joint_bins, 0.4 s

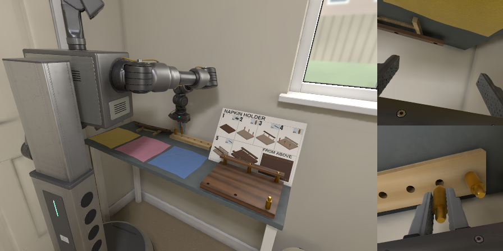R joints 86 31 -109 94 -68 -12 165, 549 -243 68, 12 -2 -99, 20 98 0, 18. L joints -22 0 -10 139 1 -57 -1, 424 187 115, 85 -15 -50, 14 99 -6, 110. Torso joints 783. Base. Camera -560 -684 576, 88 31 -37, 35 -94 3

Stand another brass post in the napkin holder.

134 151 129 183 118 114 133 1 128 128 128 128 128 128 128 255 128 128 128 128
